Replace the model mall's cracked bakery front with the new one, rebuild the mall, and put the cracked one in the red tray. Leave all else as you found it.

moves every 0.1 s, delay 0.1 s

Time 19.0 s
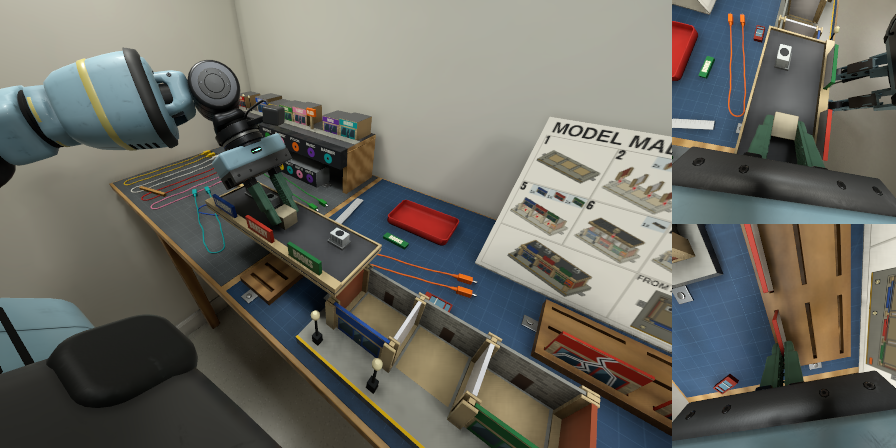C539 R612592270500600500563500577004e628533194 L480569338545582463437500423030e392529315

R500491500
R500479500
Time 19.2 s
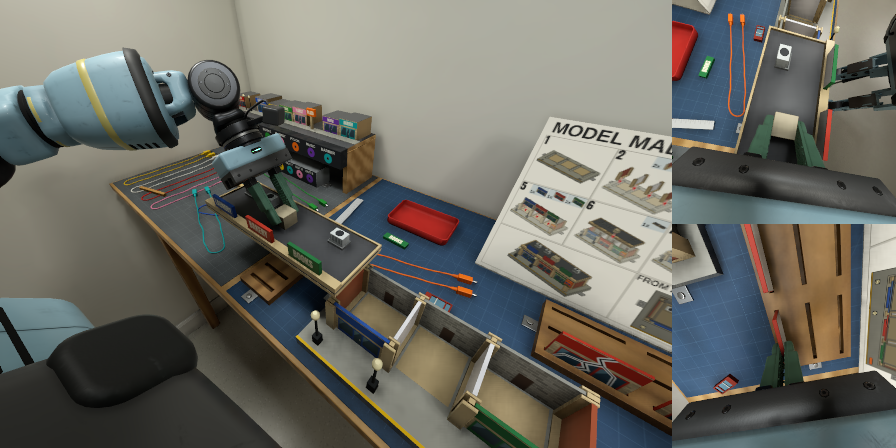C539 R612591270500600500563500577004e628532194 L480569338545582463437500423030e392529315

R499466500e497484499
R498458500e496481500
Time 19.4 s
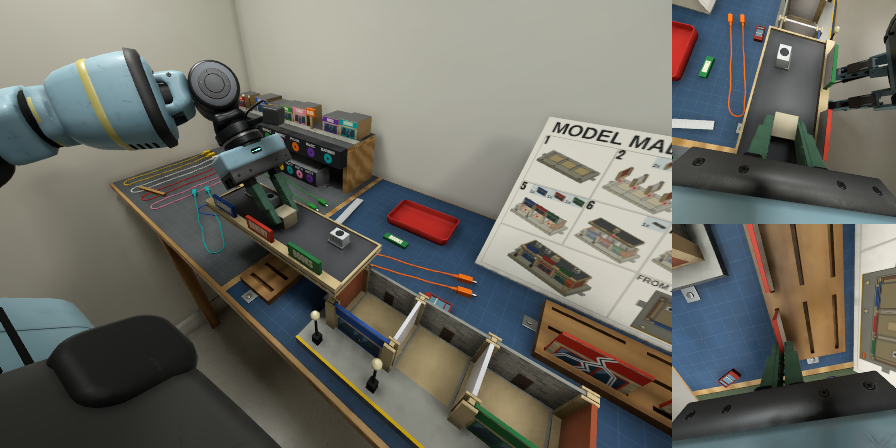C539 R612581270500600500563500577004e627529194 L480569338544582463437500423030e392529315

R490455501e495481503
R479459503e494482507
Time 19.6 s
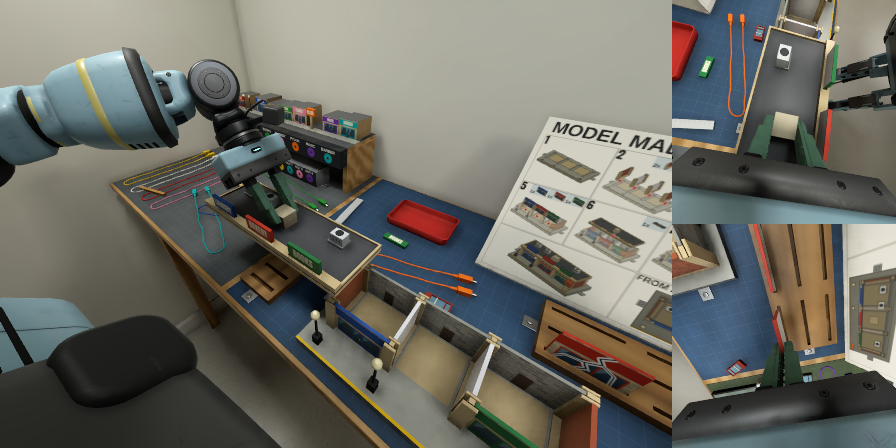C539 R609572270500600500563500577004e626525195 L480569338545582463437500423030e392529315

R464474505500500500500e493484512
R453489507e492487518
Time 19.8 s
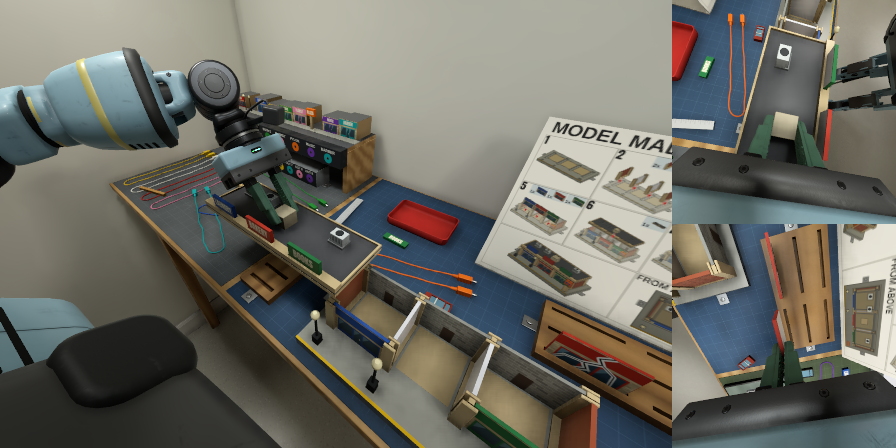C539 R601567272500600500563500577004e625521197 L480569338544582463437500423030e392529315

R448498508e491489522
R448499508e489489525
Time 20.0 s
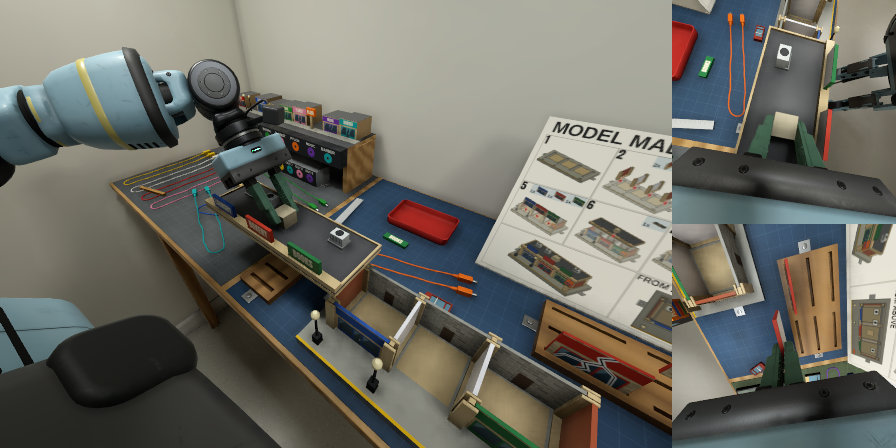C539 R592567273501600500563500577004e623519202 L480569338544582463437500423030e392529315

R448499508
R447499508
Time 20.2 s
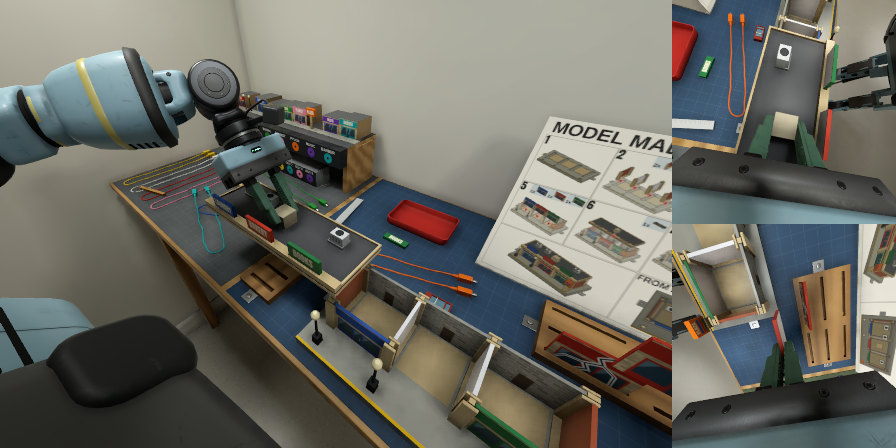C539 R581566274501600500564500577004e620516208 L480569338544582463437500423030e392529315

R447500508
R448500507e480488530
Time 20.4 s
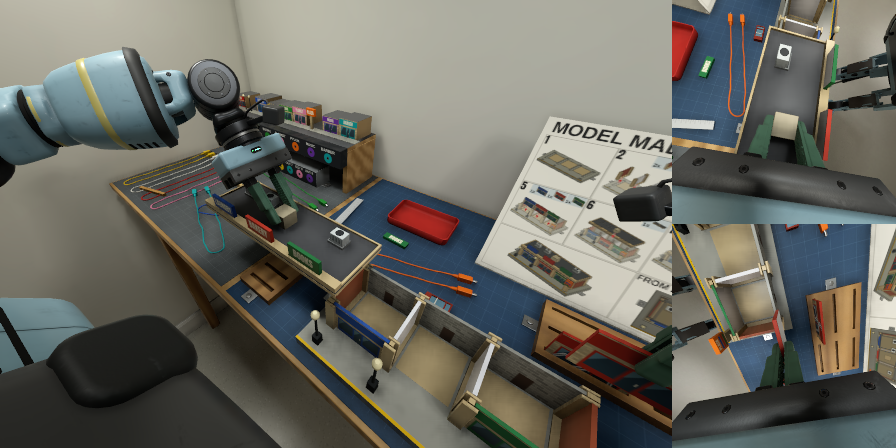C539 R569566276500600500564500577004e616514215 L480569338544582463437500423030e392529315

R448500507e476487531 Le500503501
R448499508e474488531
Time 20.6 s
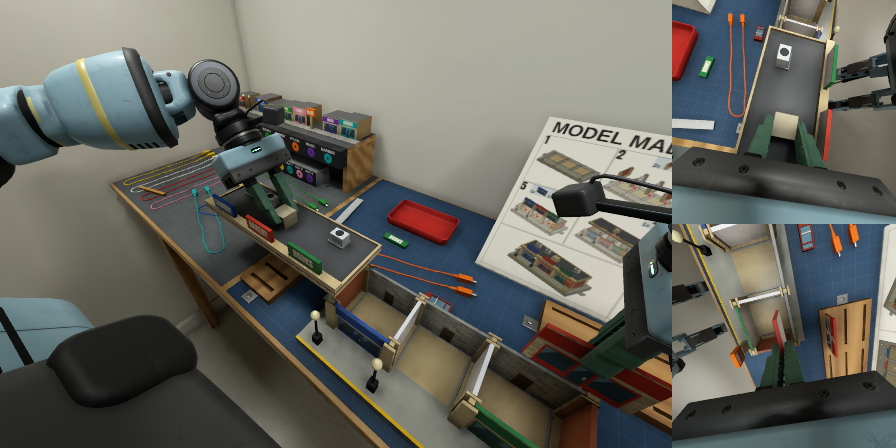C539 R555567278500600500563500577004e611512222 L480569338544582463437500423030e392529316

R447499508e471491532
R449500508e469491530
